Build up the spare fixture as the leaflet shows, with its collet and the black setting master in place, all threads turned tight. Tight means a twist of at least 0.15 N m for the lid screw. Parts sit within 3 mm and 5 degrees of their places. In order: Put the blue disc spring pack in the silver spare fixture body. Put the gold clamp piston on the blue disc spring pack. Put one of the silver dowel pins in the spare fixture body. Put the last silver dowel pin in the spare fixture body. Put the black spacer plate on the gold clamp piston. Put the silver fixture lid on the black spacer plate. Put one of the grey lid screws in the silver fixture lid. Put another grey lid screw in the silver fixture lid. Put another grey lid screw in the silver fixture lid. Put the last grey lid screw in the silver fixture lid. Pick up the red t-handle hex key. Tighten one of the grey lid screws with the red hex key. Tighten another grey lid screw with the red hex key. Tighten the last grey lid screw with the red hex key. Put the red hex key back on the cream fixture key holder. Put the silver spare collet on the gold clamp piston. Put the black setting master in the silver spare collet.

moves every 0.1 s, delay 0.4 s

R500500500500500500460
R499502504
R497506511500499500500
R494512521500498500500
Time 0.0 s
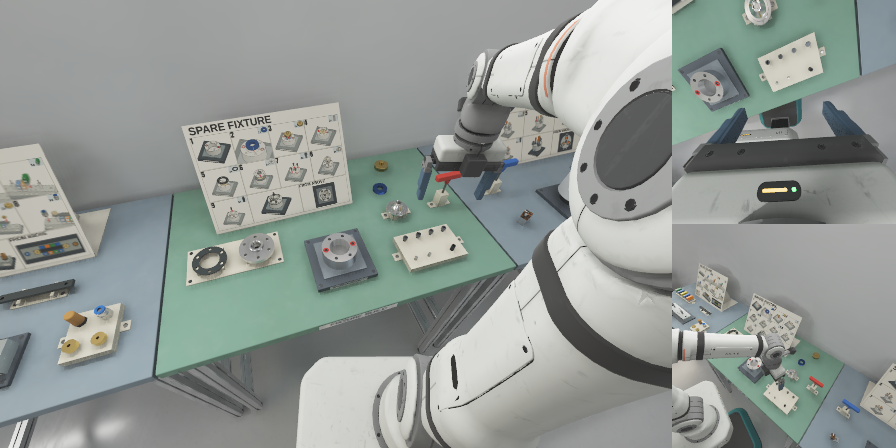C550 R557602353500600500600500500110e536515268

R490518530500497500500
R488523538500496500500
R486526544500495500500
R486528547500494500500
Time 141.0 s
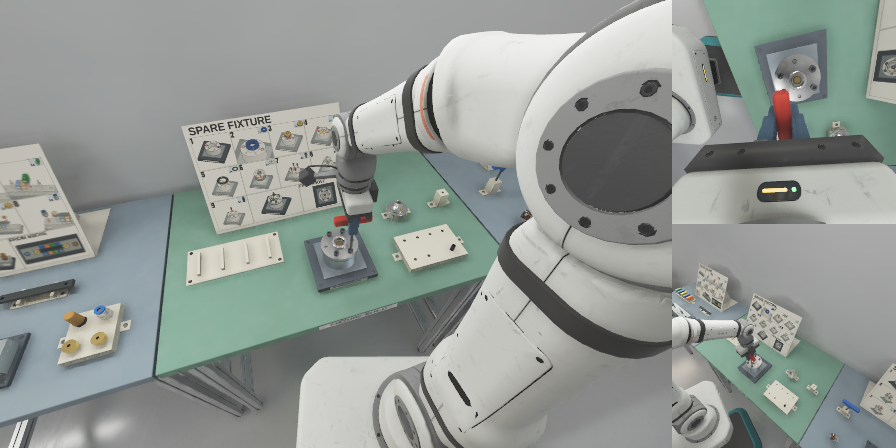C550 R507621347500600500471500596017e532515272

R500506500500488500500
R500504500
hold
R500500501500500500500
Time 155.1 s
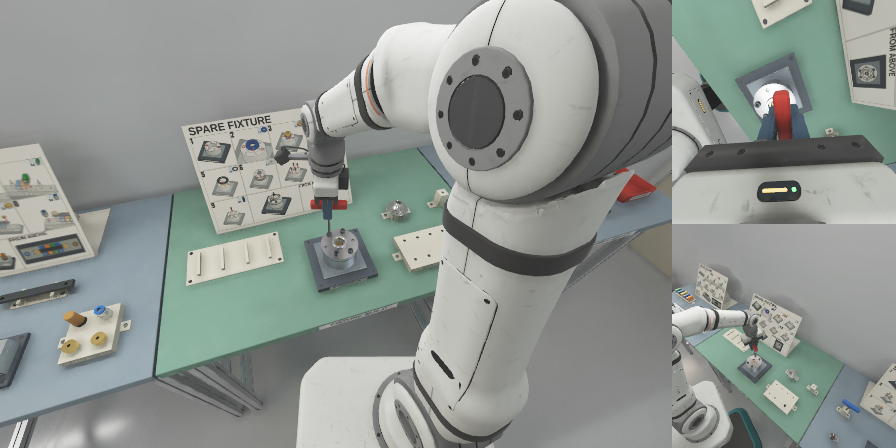C550 R494622360500600500512500599017e525517286

R501500500500560499500
R501500500500560499500
R501500500500560500500
R501500500500561500500
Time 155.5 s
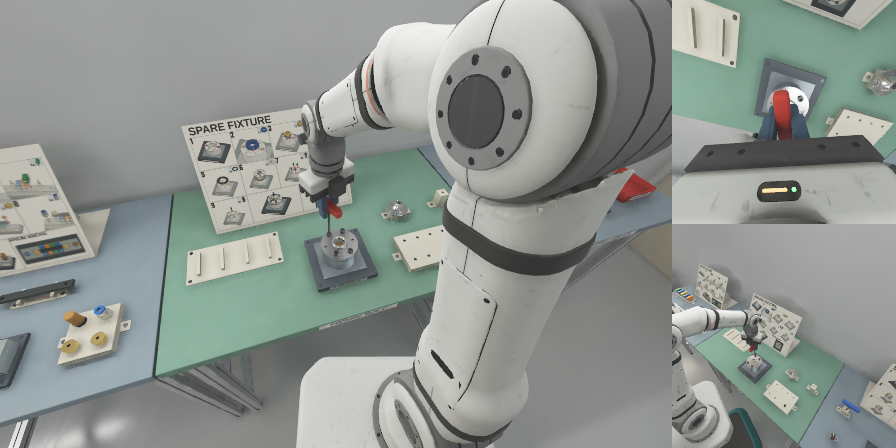C550 R494622360500600500584500554017e525517286

R501500499500560500500
R501500499500560500500
R501500499500560500500
R500500499500560500500
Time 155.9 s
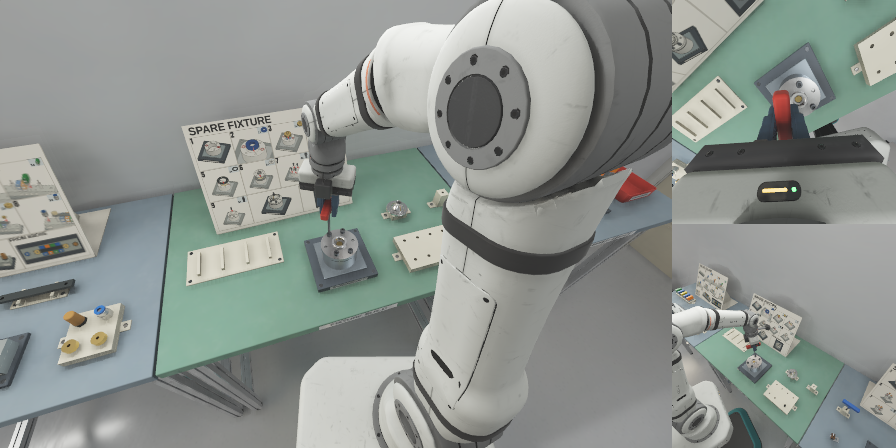C550 R494622360500600500595500468017e525517286

R500500499500560500500
R500500499500560500500
R500500499500560500500
R500500499500560500500
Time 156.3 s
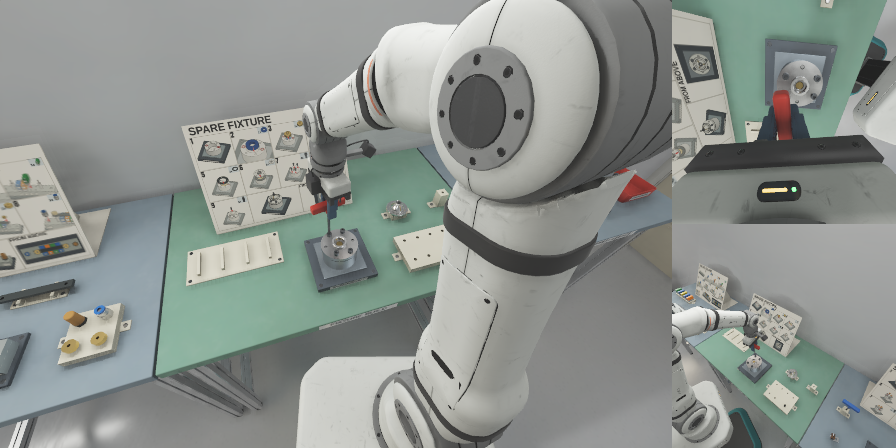C550 R495622360500600500535500406017e526517286

R499499499500556500500
R500496499500536500500
R500493500500509500500
R500494500500477500500
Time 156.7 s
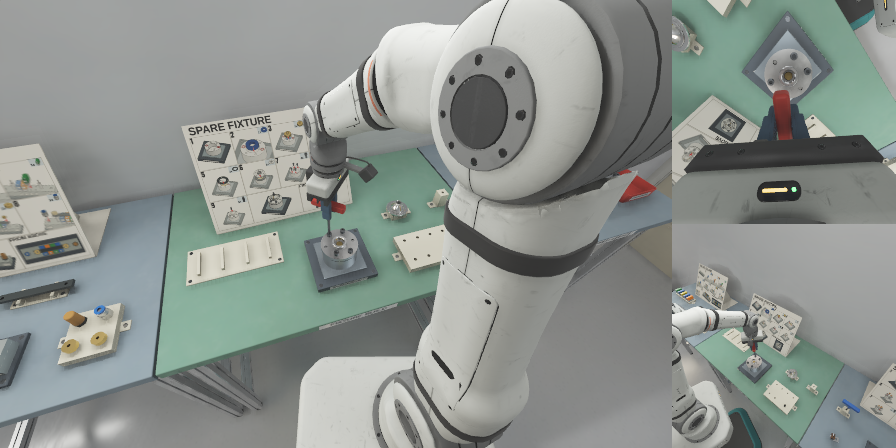C550 R495622359500600500450500413017e526517286

R500498501500453500500
R500500501500442500500
R500500501500440500500
R500499501500440501500
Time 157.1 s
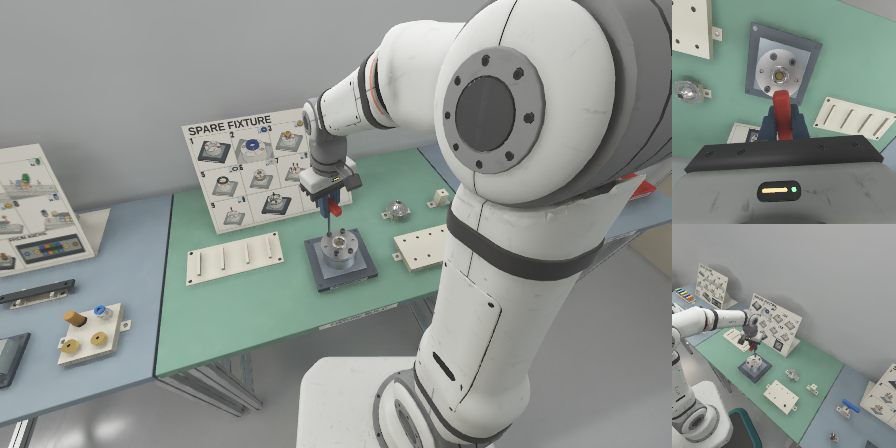C550 R494620359500600500422500437017e526517285

R500499501500440501500
R500500501500440500500
R500500500500440500500
R499500501500440500500
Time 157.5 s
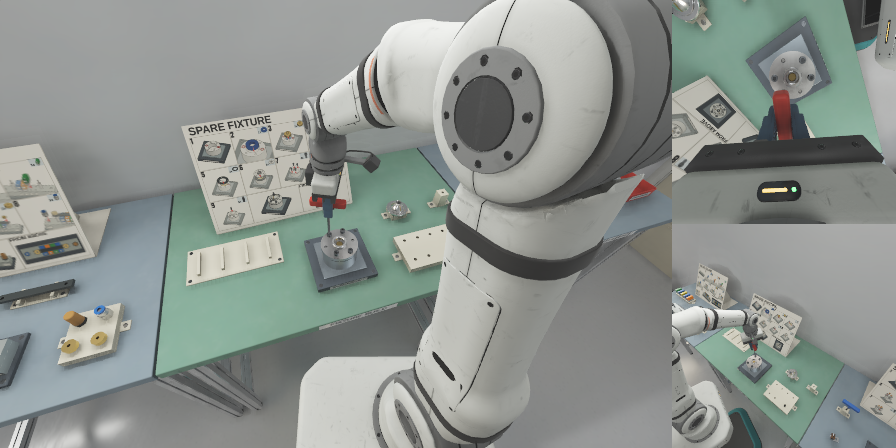C550 R494620360500600500495500400017e526517285

R499500500500439500500
R499500500500439500500
R499500500500440500500
R499499500499440500500
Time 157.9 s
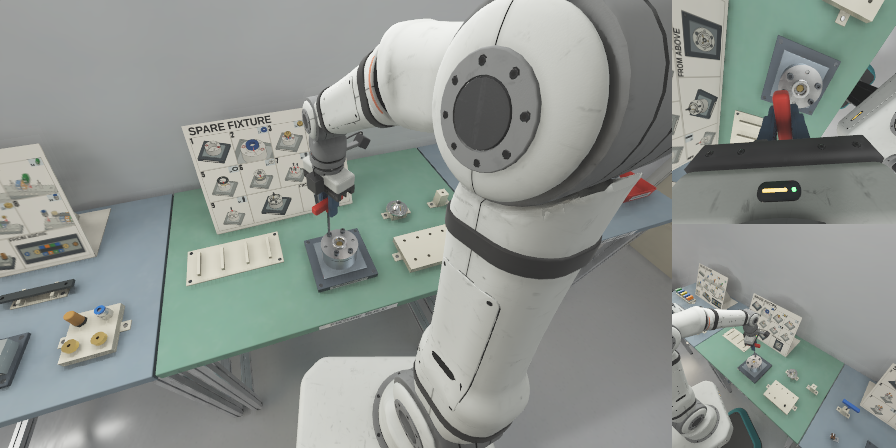C550 R494620360500600500574500433017e526517285

R499499499499439500500
R499500499500439500500
R500500499500440501500
R500500499500440501500
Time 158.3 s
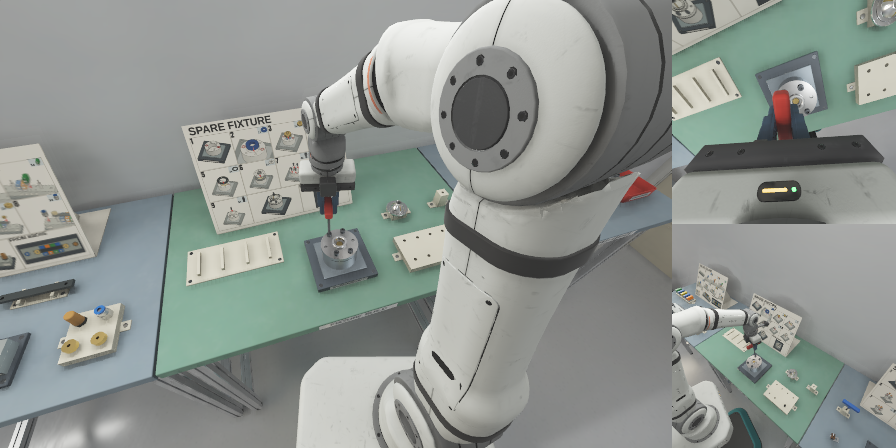C550 R494620360500600500599500516017e526517285

R500500499500439500500
R500499499500439500500
R500499499500440500500
R501500499500440501500
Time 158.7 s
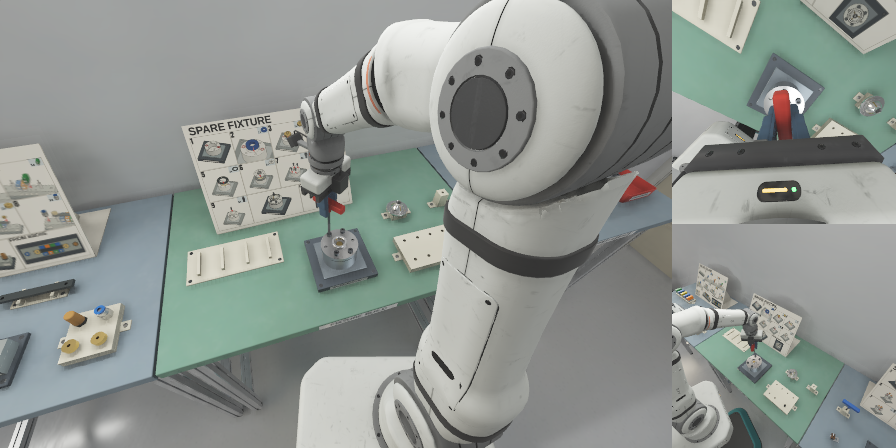C550 R494620360500600500549500587017e526517285

R501500499500440501500
R501499499500441500500
R501500500500447500500
R500503500500467500500
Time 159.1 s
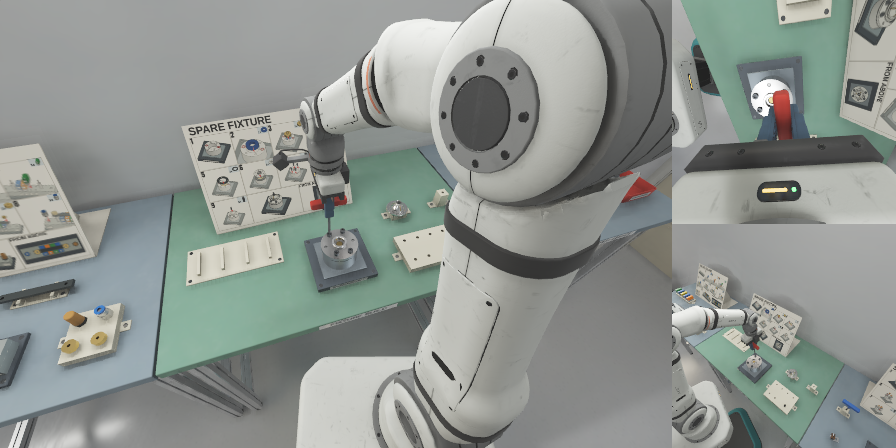C550 R494620359500600500463500593017e526517285

R500506500500488501500
hold
R500501500500500500500
hold
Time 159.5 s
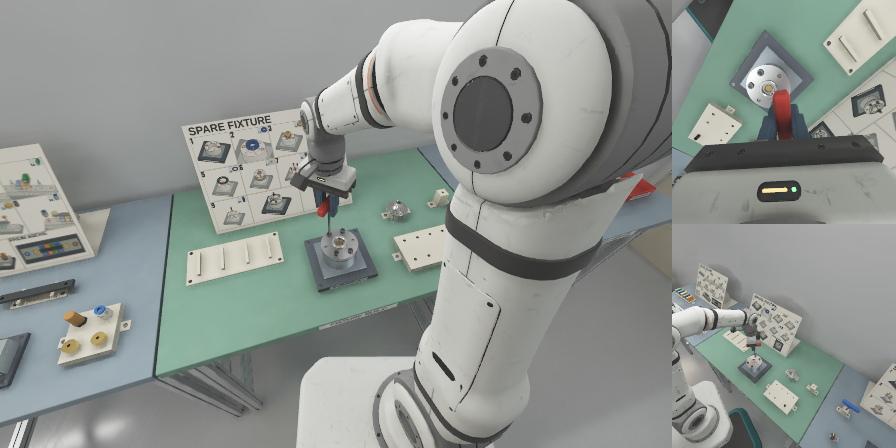C550 R494620359500600500408500538017e526517285

hold
R500500500500524500500
R500500500500549500500
R499500500500559499500
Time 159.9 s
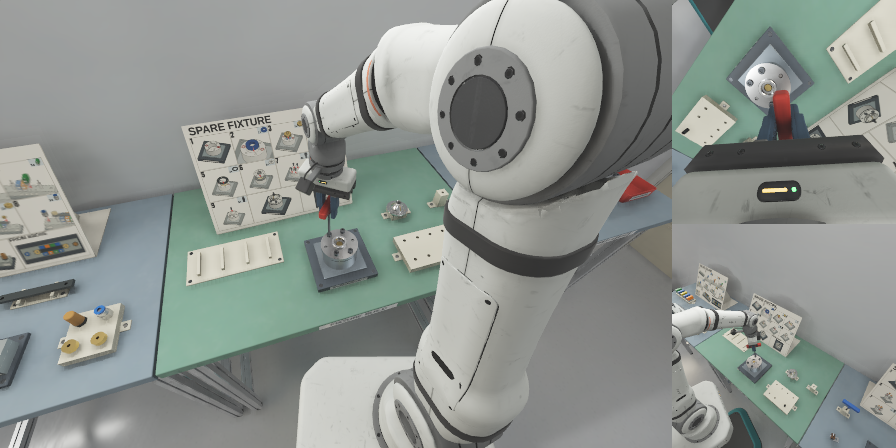C550 R494622359500600500406500534017e526517285

R499500500500560499500
R500500501500560499500
R500500501500560500500
R500500501500560500500
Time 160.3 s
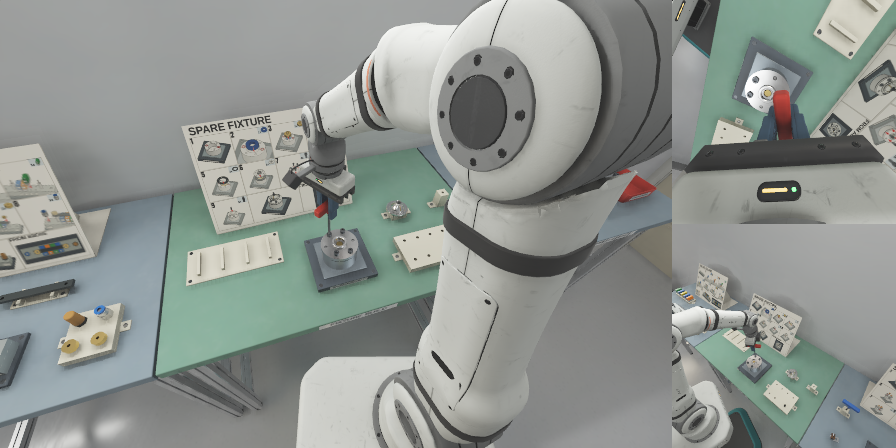C550 R494622359500600500431500572017e526517286

R500500500500560500500
R501500500500560500500
R501500500500560500500
R501500500499560500500
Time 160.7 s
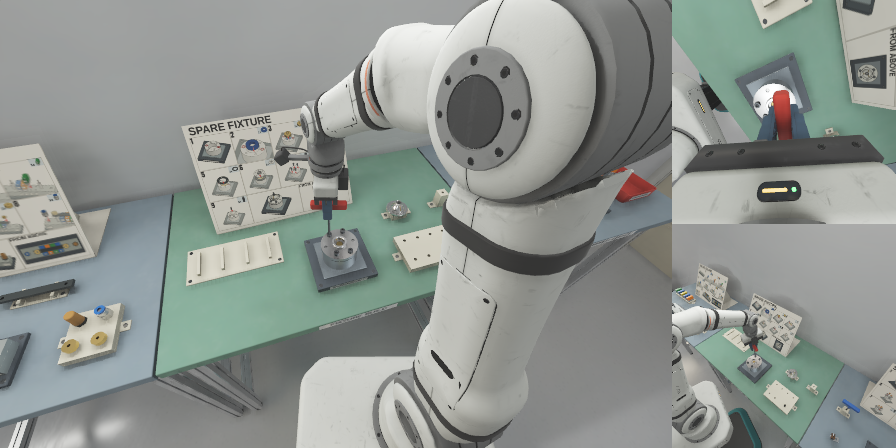C550 R494622360500600500512500599017e525517286

R501500500499560499500
R501500500499560499500
R501500500500560500500
R501500499500560500500
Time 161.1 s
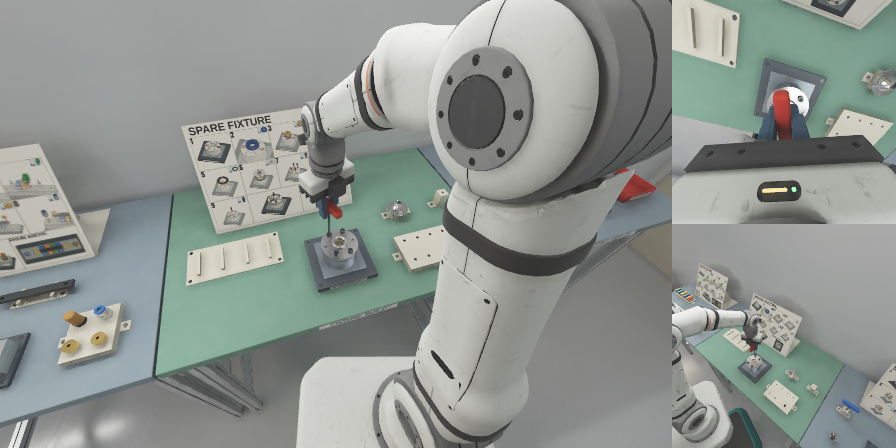C550 R494622360500600501584500554017e526517286

R501500499500560500500
R501500499500560500500
R500500499500561500500
R500500499499561500500
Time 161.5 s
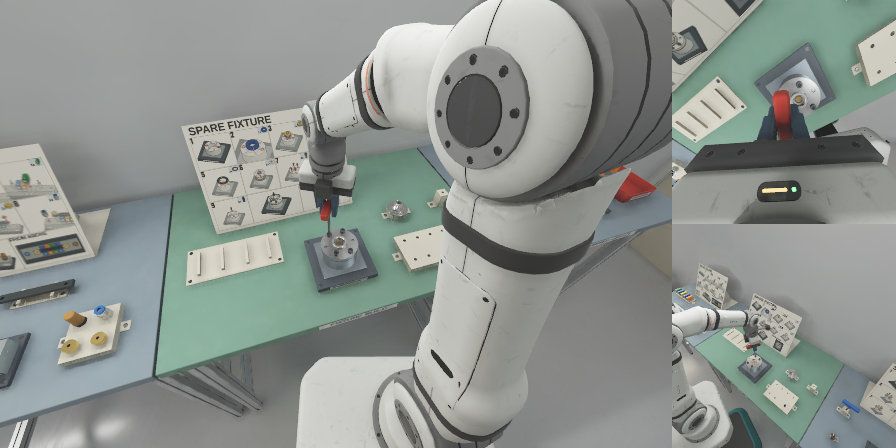C550 R494622360500600500595500468017e525518286

R500500499499560500500
R500500499500560500500
R500500498500560500500
R499500499500560500500
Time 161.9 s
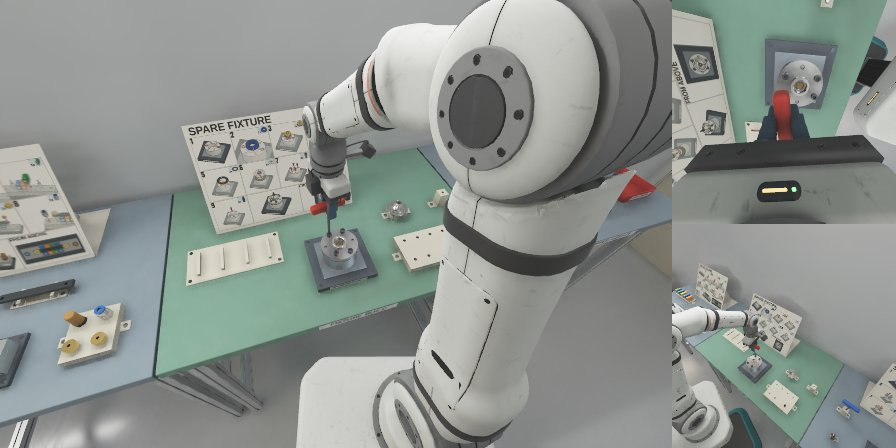C550 R494622360500600500535500406017e526517286

R499499499500556500500
R499496499500535499500
R500493500500509500500
R500494500500478501500
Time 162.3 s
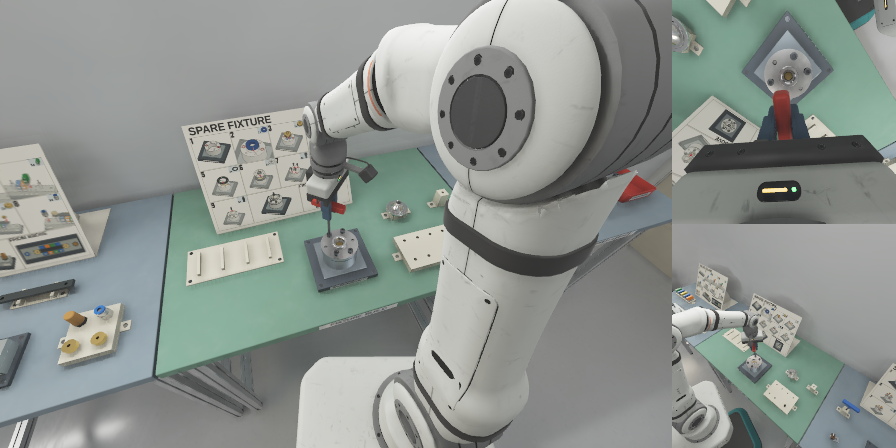C550 R495622359500600500450500414017e526517286

R501498501500453501500
R500500501500442500500
R500500501500440500500
R500500501500440500500
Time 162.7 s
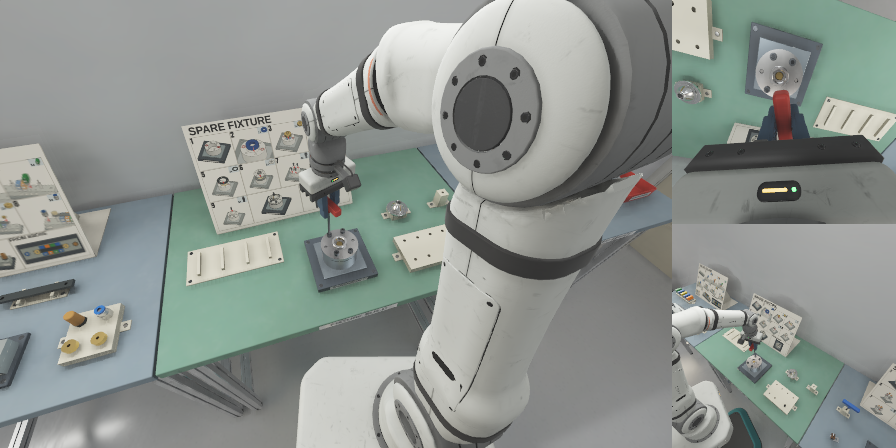C550 R494620359500600500422500437017e526517285

R500500501500440501500
R500499501500440501500
R500499500500439500500
R499500500500439500500
